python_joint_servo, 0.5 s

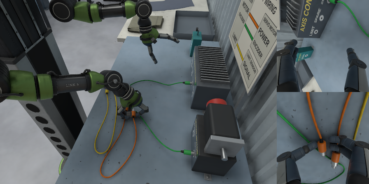R joints -40 -19 90 -30 -39 -133, 323 -61 1, 0 0 -100, -98 -20 0, 26, tips 0 -22 130, 12 21 130, -12 21 130. L joints 12 -21 114 10 -88 7, 431 270 145, 70 10 -71, -64 -35 -68, 126, tips 0 75 145, 12 -74 147, -12 -74 147. Torso joints 844. Base. Camera 460 -523 645, -16 68 -71, 98 19 -4
right.servo_j([-0.700, -0.332, 1.578, -0.517, -0.676, -2.329])
right.gripper.move(0.026)
right.move_thumb(0.000, -0.022, 0.130)
right.move_index(0.012, 0.021, 0.130)
right.move_middle(-0.012, 0.021, 0.130)
left.servo_j([0.212, -0.366, 1.985, 0.171, -1.528, 0.124])
left.gripper.move(0.126)
left.move_thumb(0.000, 0.075, 0.145)
left.move_index(0.012, -0.074, 0.147)
left.move_middle(-0.012, -0.074, 0.147)
torso.move(0.844)
base.move(0.000, 0.000, 0.000)

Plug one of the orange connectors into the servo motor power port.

right.servo_j([-0.700, -0.332, 1.578, -0.518, -0.675, -2.328])
right.gripper.move(0.013)
right.move_thumb(0.000, -0.016, 0.130)
right.move_index(0.012, 0.012, 0.130)
right.move_middle(-0.012, 0.017, 0.131)
